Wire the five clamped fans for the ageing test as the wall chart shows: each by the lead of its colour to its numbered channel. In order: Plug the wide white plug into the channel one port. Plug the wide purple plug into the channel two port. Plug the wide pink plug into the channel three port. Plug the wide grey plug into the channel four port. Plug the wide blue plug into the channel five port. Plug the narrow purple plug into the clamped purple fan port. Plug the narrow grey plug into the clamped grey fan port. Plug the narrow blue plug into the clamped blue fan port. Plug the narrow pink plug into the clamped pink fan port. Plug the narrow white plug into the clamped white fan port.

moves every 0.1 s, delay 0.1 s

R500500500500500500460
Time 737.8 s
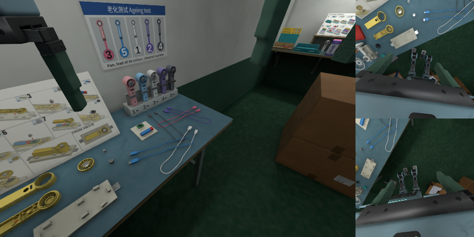C537 R540510296500600500600500510110e604491272 L450524289500600499600500510110e387498256

R500500500500500500460 L495504503
R500500500500500500460 L487509508
R500500500500500500460 L476517514
R500500500500500500460 L467523519
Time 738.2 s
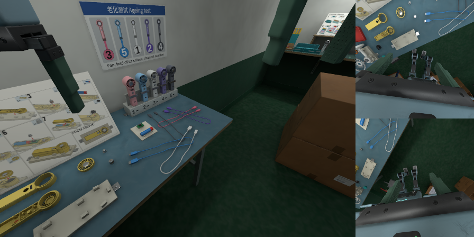C537 R540510296500600500600500510068e604491272 L447526292500600499600500510110e385500256

R499500500500500500469 L462529516
L460533507
R500500500 L464534491e471524475
L471532473e471522468
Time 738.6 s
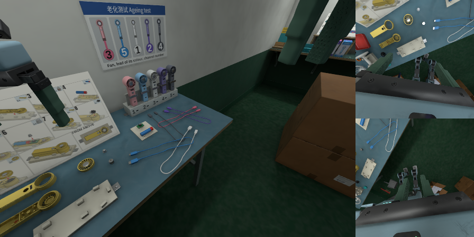C537 R540510296500600500600500510030e604491272 L430539296500600499600500510110e376511252

L479528464e474520466
L485524463
L489519469
L492514476
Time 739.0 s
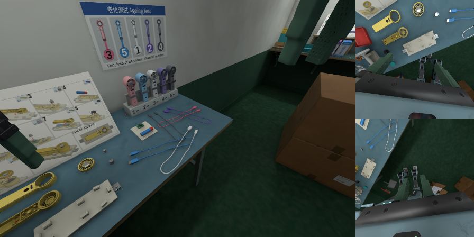C537 R540510296500600500600500510030e604492272 L422551282500600500600500510110e364520238

L495509485
hold
hold
hold
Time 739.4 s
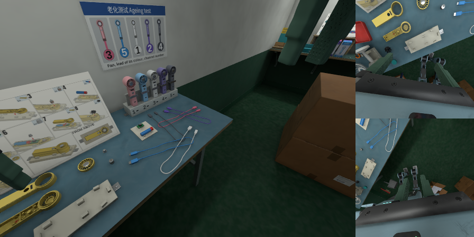C537 R540510296500600500600500510030e604492272 L420554277500600500600500510110e361524232

hold
B500500501
B502497506
B505491516
B509485528
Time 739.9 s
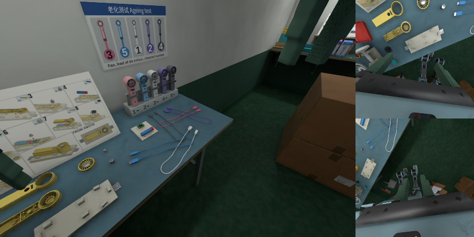C537 R540510296500600500600500510030e604492273 L420554277500600499600500510110e361524232

B513480538
B516476547
B519472555
L500500500 B521469561
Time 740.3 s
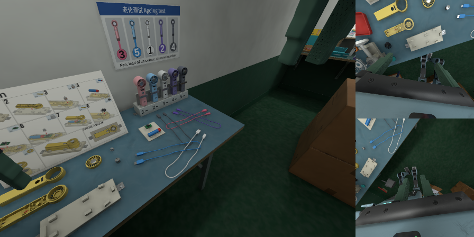C537 R540510296500600500600500510030e604492272 L420554277500600499600500510110e361524232

B522467565
B523466568
B524465569
B524466568
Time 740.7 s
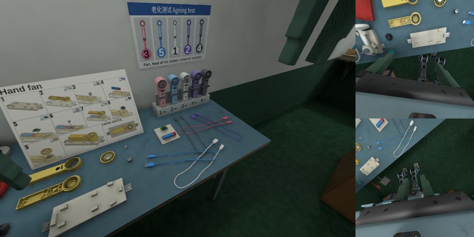C537 R540510296500600500600500510030e604492272 L420554277500600499600500510110e361524232

B523467564
B521470560
B518473553
B515477545
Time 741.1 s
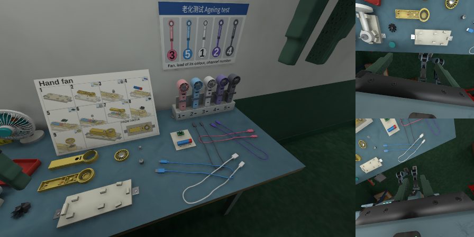C537 R540510296500600500600500510030e604492272 L420554277500600499600500510110e361524232

B511482536
B508487526
B505492515
hold
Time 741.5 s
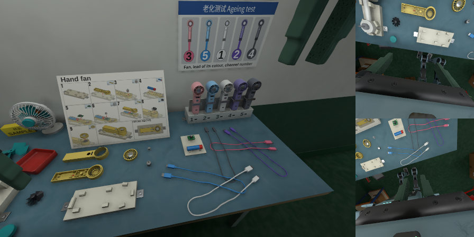C538 R540510296500600500600500510030e604492272 L420554277500600499600500510110e361524232

hold
hold
hold
hold
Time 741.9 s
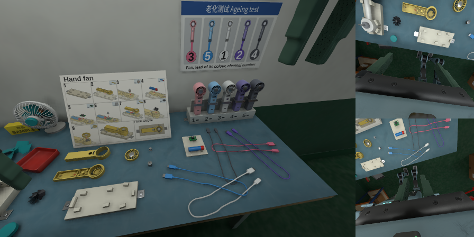C537 R540510296500600500600500510030e604492272 L420554277500600499600500510110e361524232

hold
hold
R498501499500501501500
R496502499499502502500
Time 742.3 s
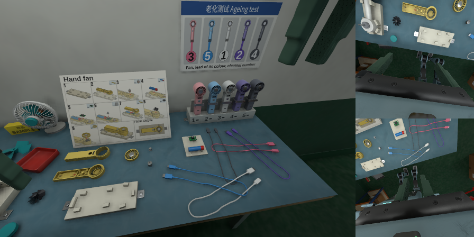C537 R540510296500600500600500510030e604492272 L420554277500600499600500510110e361524232

R494502498498503503500
R491503497498504504500
R489503496497505506500
R487504495496507507500
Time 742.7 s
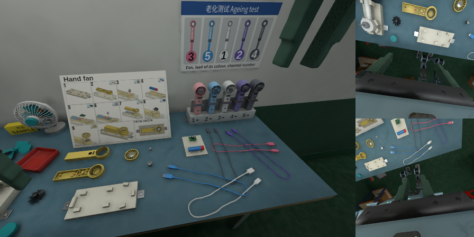C537 R538511295496600498600504505030e604492273 L420554277500600499600500510110e361524232

R485504494495509508500
R483504493494510508500e502501500
R481504492492511509500e502501499
R479503491491512510500
